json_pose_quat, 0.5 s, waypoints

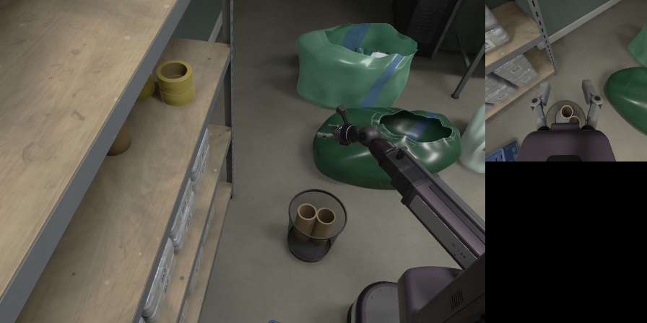R 602 473 727, 51 68 -53, 80 -60 0, 49. Camera -421 604 1743, 62 11 -77, 19 -98 2
{"arm": {"position": [0.602, 0.473, 0.727], "rotation": [0.216, -0.783, -0.390, -0.434], "gripper": 0.049}}

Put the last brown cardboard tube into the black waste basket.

{"arm": {"position": [0.602, 0.473, 0.848], "rotation": [0.212, -0.787, -0.392, -0.426]}}
